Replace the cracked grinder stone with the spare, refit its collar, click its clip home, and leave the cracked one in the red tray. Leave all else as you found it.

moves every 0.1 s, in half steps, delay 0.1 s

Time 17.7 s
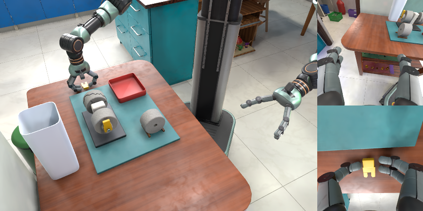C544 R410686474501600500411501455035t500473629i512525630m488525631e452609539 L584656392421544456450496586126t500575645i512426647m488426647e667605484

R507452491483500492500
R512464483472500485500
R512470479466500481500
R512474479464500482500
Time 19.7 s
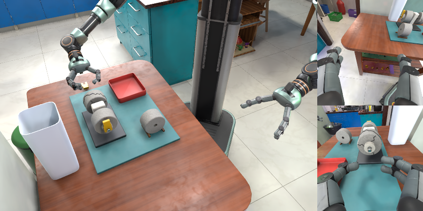C544 R425662447544526414411501454045t500468629i512530631m488530631e452609541 L584656392421544456450496586126t500575645i512426647m488426647e667605484

R519500474470500485500
R518500476475500486500
R509500487485500493500
R504498498
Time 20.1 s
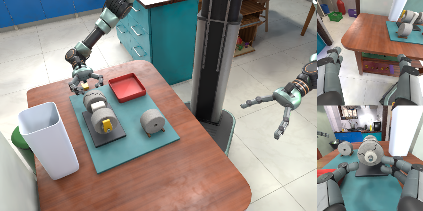C544 R428662442546505411411500454045t500468629i512530631m488530631e454612529 L584656392421544456450496586126t500575645i512426647m488426647e667605484

hold
hold
hold
hold
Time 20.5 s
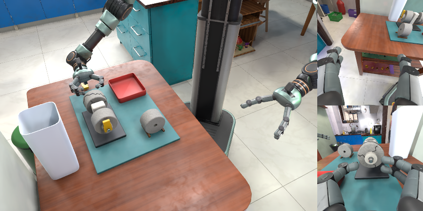C544 R428662441546503411411500454045t500468629i512530631m488530631e454612527 L584656393421544456450496586126t500575645i512426647m488426647e667605484

hold
R507502487
R516504474
R519504468
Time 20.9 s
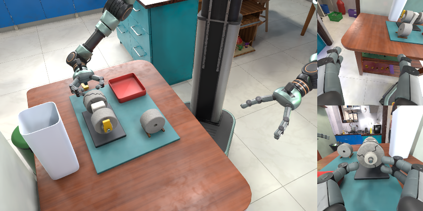C544 R429663440546503411411500454045t500468629i512530631m488530631e454612527 L584656392421544456450496586126t500575645i512426647m488426647e667605484

R519504470502500500500
R514502477
R510500483
R509500487
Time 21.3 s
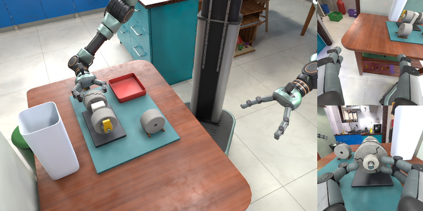C544 R432664433546503411411500454045t500468629i512530631m488530631e456613523 L584656392421544456450496586126t500575645i512426647m488426647e667605484

R507500489
R505500493
hold
hold
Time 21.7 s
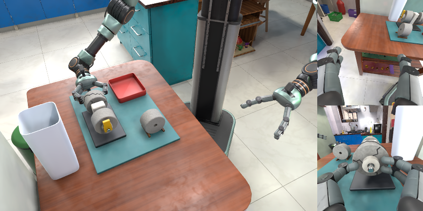C544 R433664431546503411411501454045t500468629i512530630m488530631e457613521 L584656392421544456450496586126t500575645i512426647m488426647e667605484

Rt500506500i500496500m500496500
Rt500514500i500488500m500488500
Rm500488500
Rt500500499i500499500m500499500
Rt500502497i500498498m500498497
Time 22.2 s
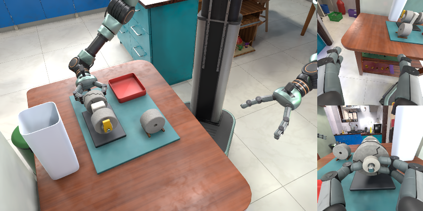C544 R433664431546503411411500454028t500478630i512523631m488522631e457613521 L584656392421544456450496586126t500575645i512426647m488426647e667605484

Rt500508494i500494496m500494495
Rt500513493i500490495m500490495
Rt500511495
Rt500512495i500489496m500489496
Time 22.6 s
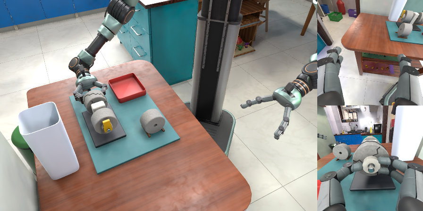C544 R433664431546503411411500454027t500478628i512522629m488522629e457613521 L584656392421544456450496586126t500575645i512426647m488426647e667605484

Ri500489497m500489497
Rt500513495
R498498504t500513494
R493498515
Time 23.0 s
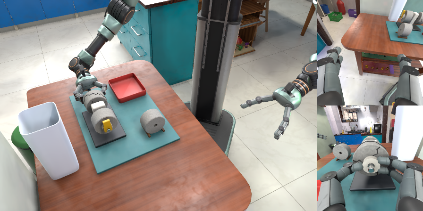C544 R433664431546503411411500454026t500478629i512522630m488521630e457613521 L584656392421544456450496586126t500575645i512426647m488426647e667605484

R487498527
R483498534
R482498538
R478498544506500503500
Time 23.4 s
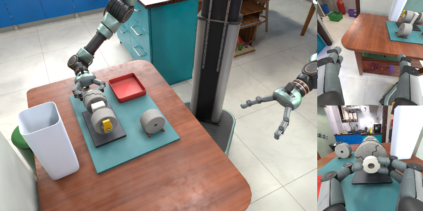C544 R430664438546504411411500454026t500478629i512522630m488521630e455612524 L584656392421544456450496586126t500575645i512426647m488426647e667605484

R477498547515500507500
R480498538523500512500
R487500527532500517500
R490498519534500519500
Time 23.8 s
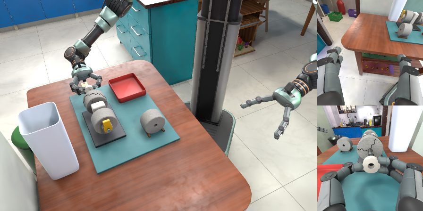C544 R426665445545518412411501454026t500478629i512522630m488521630e453611534 L584656392421544456450496586126t500575645i512426647m488426647e667605484

R492498517534500519500
R490500517534500519500
R490500517534500519500
R490498517534500519500
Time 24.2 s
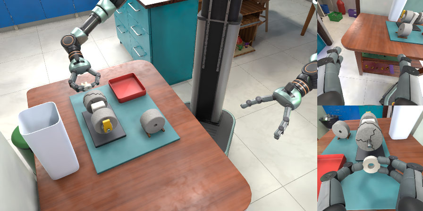C544 R424666448541545421411500455026t500478629i512522630m488521630e450606546 L584656392421544456450496586126t500575645i512426647m488426647e667605484

R492500517534500519500
R491502515534500517500
R493502515536500517500
R493502513536500518500
